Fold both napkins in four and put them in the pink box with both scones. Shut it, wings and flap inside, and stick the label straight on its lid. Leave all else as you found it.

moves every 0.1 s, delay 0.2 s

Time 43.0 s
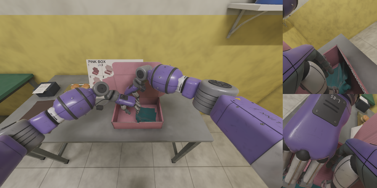C545 R488617350520598497403520515029t515525624i521569625m504569625r488570622e556555301 L488618330521598500402521498029t515475624i521431626m504431625r487430622e409574275 E500545

L501499500
L501499500
hold
hold
R516493496500502505500t500497500i500503500m500503500r500503500 L490492496500494504500t500503500i500497499m500497500r500497500
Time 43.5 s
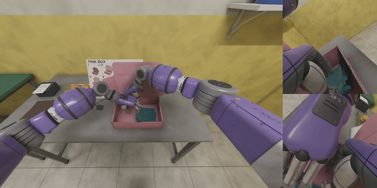C545 R488617350520598497403520515029t515525624i521569625m504569625r488570622e556555301 L488617330522598500402522498029t515475624i521431626m504431625r487430622e409574275 E500545

R532485492501504509500t500491500i500509500m500509500r500509500 L481484491499488509500t500509500i500491499m500491500r500491500
R541480490503505511500t500486500i500514500m500514500r500513500 L477480489498486511500t500514500i500486500m500486500r500487500e474477492
R538481489503506511500t500483500i500516500m500517500r500515500 L479481490498486511500t500517500i500483500m500483500r500485500
R532484491502508509500t500487500i500512500r500512500 L481484494498484509500r500488500
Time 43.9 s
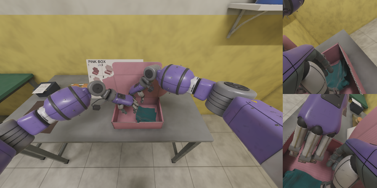C545 R496613348512599498403512519040t515520624i521575625m504575625r488575622e567555299 L483613327513599501402513487040t515481624i521425625m504425625r487425622e404571273 E500545

R524489492500511506500 L487488496498483506500i500494500
R517492493500515503500 L492491500499483503500
R513494493500517501500e521493490 L497493503500483501500
R510495494500518500500e517492492 L499495504500482500500
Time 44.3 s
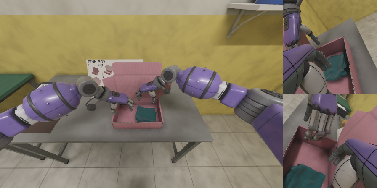C545 R508607344500600500406500533069t515505624i521589625m504589625r488589622e586555291 L475607325501600501407502464069t515495624i521411625m504411625r487411622e397564270 E500545

R509495495500518500500 L499495504500482500500
R509495494500519500500 L499495504500481500500
R509496494499519500500 L500496504499482500500
R509495494499518500500 L500495504500482500500
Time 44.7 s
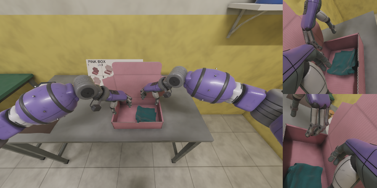C545 R512604342499600501418499557070t515504624i521589625m504589625r488590622e594553287 L475604326501600501420501441069t515495624i521411625m504411625r487410622e395563268 E500545

R509495495500518500500 L499495504500482500500
R508495494500518500500 L499495504500482500500
R509495494500519500500 L499495504500481500500
R509495494500519500500 L500496504500482500500
